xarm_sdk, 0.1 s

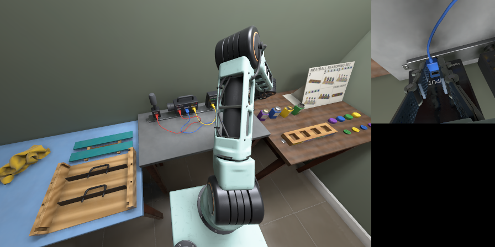R 571 -317 78, 56 5 -82, -9 100 0, 20. Camera -4 122 640, 63 -11 -77, -17 -99 0
arm.set_servo_cartesian([571.2, -316.5, 78.0, -179.7, 34.4, -174.9])
arm.set_gripper_position(123)

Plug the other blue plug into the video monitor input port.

arm.set_servo_cartesian([576.7, -316.5, 79.5, -179.6, 34.9, -174.7])
arm.set_gripper_position(3)
